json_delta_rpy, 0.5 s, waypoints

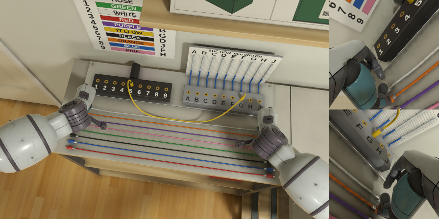R 850 -348 33, 2 -37 -93, 100 2 1, 3, tips 24 42 133, 27 75 135, 9 54 93. L 833 389 35, 0 38 -93, -100 0 0, 3, tips 24 -42 133, 27 -75 135, 8 -54 93. Base. Camera 478 -9 1094, 34 6 -94, 16 -99 -1

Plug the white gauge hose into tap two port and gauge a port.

{"right": {"position": {"x": 0.5, "y": 1.8, "z": -30.1}, "rotation": {"roll": -0.3, "pitch": -0.5, "yaw": 0.1}, "thumb": {"thumb_x": -0.3, "thumb_y": -0.6, "thumb_z": 0.2}, "index": {"index_x": 0.2, "index_y": 0.4, "index_z": -0.2}, "middle": {"middle_x": 0.0, "middle_y": -0.3, "middle_z": 0.3}}, "left": {"position": {"x": -0.8, "y": -0.9, "z": -30.0}, "rotation": {"roll": -0.1, "pitch": -0.2, "yaw": -0.6}, "thumb": {"thumb_x": 0.2, "thumb_y": 0.5, "thumb_z": 0.2}, "index": {"index_x": 0.4, "index_y": -0.4, "index_z": -0.5}, "middle": {"middle_x": 0.1, "middle_y": -0.3, "middle_z": 0.3}}}
